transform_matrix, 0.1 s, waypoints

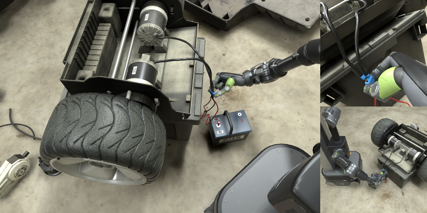R 496 -130 254, -5 95 -29, 100 3 -7, 10, tips 17 30 113, 20 61 112, 7 50 62, -13 48 55, -26 46 51. Camera 172 295 1119, 42 -23 -88, -63 -77 -10
matrix: 0.059 0.997 -0.055 0.496 0.296 0.035 0.954 -0.130 0.953 -0.073 -0.293 0.254; gripper: 0.010; thumb: 0.017 0.030 0.113; index: 0.020 0.061 0.112; middle: 0.007 0.050 0.062; ring: -0.013 0.048 0.055; little: -0.026 0.046 0.051

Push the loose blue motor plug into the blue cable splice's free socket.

matrix: 0.014 0.959 -0.282 0.496 0.287 0.266 0.920 -0.130 0.958 -0.094 -0.271 0.252; gripper: 0.000; thumb: 0.020 0.050 0.106; index: 0.022 0.044 0.106; ring: -0.012 0.048 0.056; little: -0.025 0.045 0.051
